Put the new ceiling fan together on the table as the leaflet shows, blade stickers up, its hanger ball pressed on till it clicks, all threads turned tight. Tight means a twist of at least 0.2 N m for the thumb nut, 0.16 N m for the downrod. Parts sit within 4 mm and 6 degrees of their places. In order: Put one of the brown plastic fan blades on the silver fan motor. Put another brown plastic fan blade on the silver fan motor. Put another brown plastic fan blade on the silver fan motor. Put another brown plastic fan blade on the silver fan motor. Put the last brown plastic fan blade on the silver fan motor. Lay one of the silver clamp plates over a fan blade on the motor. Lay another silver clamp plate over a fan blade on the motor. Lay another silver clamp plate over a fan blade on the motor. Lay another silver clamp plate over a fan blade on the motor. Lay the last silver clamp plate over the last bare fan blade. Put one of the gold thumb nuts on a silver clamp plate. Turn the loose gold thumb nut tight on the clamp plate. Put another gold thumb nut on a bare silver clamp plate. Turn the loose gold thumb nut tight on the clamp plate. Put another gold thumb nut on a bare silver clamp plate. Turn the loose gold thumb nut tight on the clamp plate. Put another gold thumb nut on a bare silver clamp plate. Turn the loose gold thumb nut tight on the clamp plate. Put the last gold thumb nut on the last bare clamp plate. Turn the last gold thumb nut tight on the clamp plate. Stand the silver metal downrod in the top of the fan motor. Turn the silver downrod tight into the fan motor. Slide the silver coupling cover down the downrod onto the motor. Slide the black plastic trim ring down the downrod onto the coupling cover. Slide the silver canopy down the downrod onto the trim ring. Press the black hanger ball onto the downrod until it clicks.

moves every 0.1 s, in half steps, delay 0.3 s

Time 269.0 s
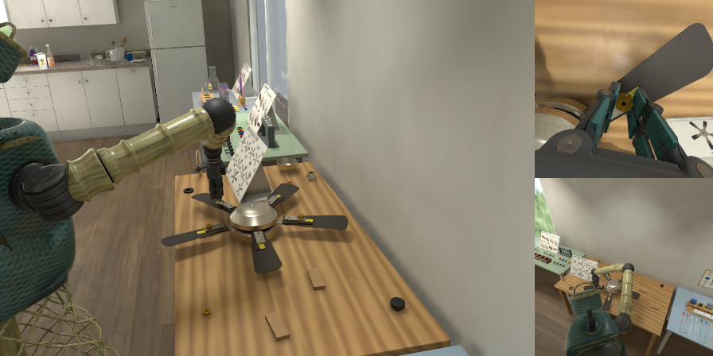C522 R433702707500600500510500600023e455588603

hold
hold
R510498499
R524498497
R539498496
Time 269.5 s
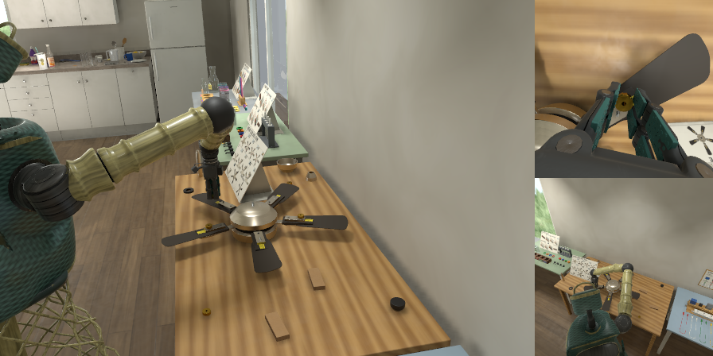C522 R431703707500600500510500600023e454587604

R546500494e514512483
R536506495
R520510498
hold
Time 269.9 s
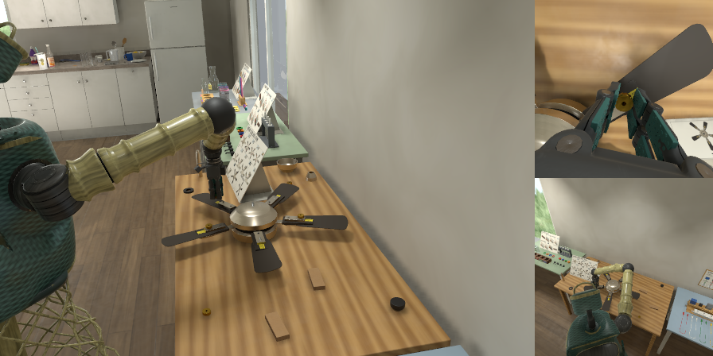C522 R435702707500600500510500600023e455588603

hold
hold
hold
R500500500
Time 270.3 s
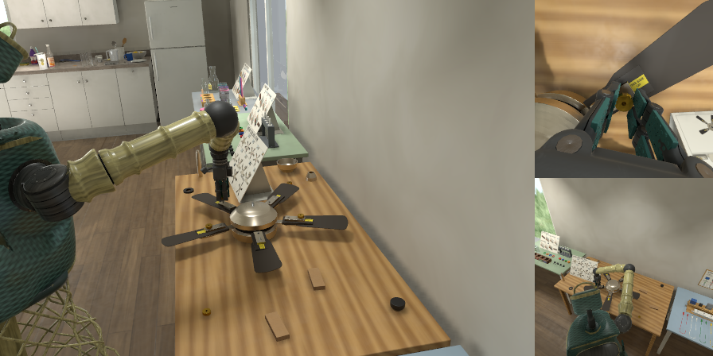C522 R441704706500600500510500600023e457590601

hold
hold
R497502499
R499508498
